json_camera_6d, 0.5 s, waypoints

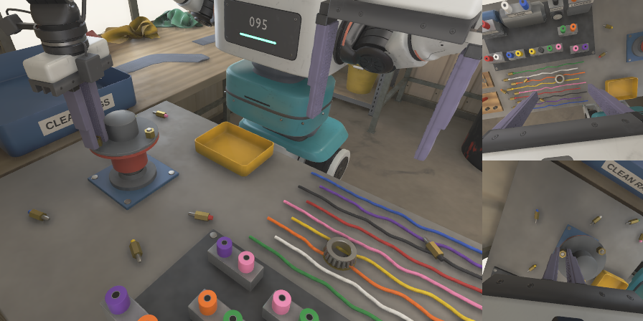R -269 -41 593, -2 79 62, 34 -58 74, 16. L 153 -43 395, -2 79 62, -77 -40 49, 128. Base. Camera 1326, 2 -79 -62
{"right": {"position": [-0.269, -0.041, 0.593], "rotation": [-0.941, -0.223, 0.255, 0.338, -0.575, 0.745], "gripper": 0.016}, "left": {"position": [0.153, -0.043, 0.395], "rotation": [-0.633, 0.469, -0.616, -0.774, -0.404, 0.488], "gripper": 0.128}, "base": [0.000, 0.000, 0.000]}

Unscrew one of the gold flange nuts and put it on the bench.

{"right": {"position": [-0.269, -0.041, 0.592], "rotation": [-0.744, 0.404, -0.533, -0.668, -0.470, 0.577], "gripper": 0.000}, "left": {"position": [0.153, -0.044, 0.396], "rotation": [-0.633, 0.468, -0.616, -0.774, -0.405, 0.487], "gripper": 0.128}, "base": [0.000, 0.000, 0.000]}
